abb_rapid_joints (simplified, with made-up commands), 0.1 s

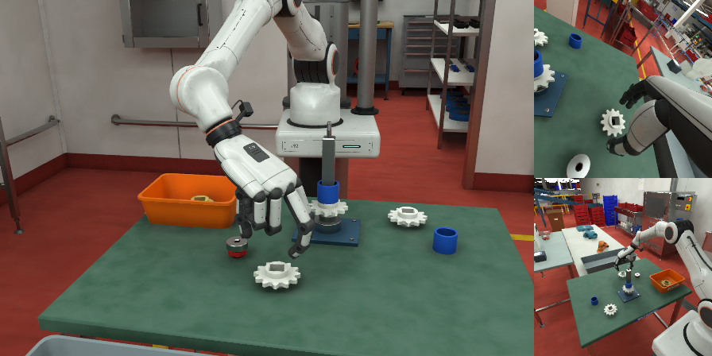R joints 16 51 66 21 72 -116, 760 -59 87, -2 0 -100, 49 87 -1, 92, tips 21 10 177, 34 123 178, 9 123 178, -14 57 93, -30 56 84. Torso joints 577. Base. Camera 1603 39 517, -93 -11 -35, -11 99 -2
MoveAbsJ [15.8,50.6,66.3,21.2,72.4,-116.4], v10, fine, tool0;
g_MoveTo 91.7;
Set_thumb [21.4,9.9,176.6];
Set_index [33.7,122.8,177.9];
Set_middle [9.4,123.0,177.8];
Set_ring [-14.1,56.9,93.5];
Set_little [-29.9,55.7,84.3];
Set_torso [577.1];
Set_base [0.0,0.0,0.0];

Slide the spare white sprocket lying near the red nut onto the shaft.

MoveAbsJ [15.3,52.6,66.0,23.7,69.6,-117.0], v150, fine, tool0;
g_MoveTo 92.1;
Set_thumb [21.4,9.6,176.6];
Set_index [33.6,123.0,177.9];
Set_middle [9.3,123.2,177.9];
Set_ring [-14.2,57.0,93.7];
Set_little [-30.0,55.8,83.9];
Set_base [-0.2,0.0,0.0];
